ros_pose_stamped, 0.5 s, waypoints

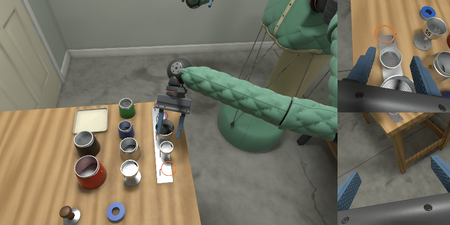R 592 -5 278, 37 69 -61, 89 -45 3, 110. L 815 555 126, 30 72 -63, 92 -38 0, 55. Camera 903 950 757, -13 -60 -79, -98 18 3
right_pose: {position: {x: 0.5919, y: -0.0046, z: 0.2778}, orientation: {x: -0.761, y: -0.478, z: -0.382, w: 0.217}}
right_gripper: {position: 0.1100}
left_pose: {position: {x: 0.8148, y: 0.5546, z: 0.1256}, orientation: {x: -0.750, y: -0.500, z: -0.359, w: 0.240}}
left_gripper: {position: 0.0548}

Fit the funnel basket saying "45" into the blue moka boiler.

right_pose: {position: {x: 0.5920, y: -0.0046, z: 0.2778}, orientation: {x: -0.761, y: -0.477, z: -0.382, w: 0.217}}
left_pose: {position: {x: 0.8245, y: 0.5764, z: 0.0855}, orientation: {x: -0.751, y: -0.500, z: -0.358, w: 0.241}}
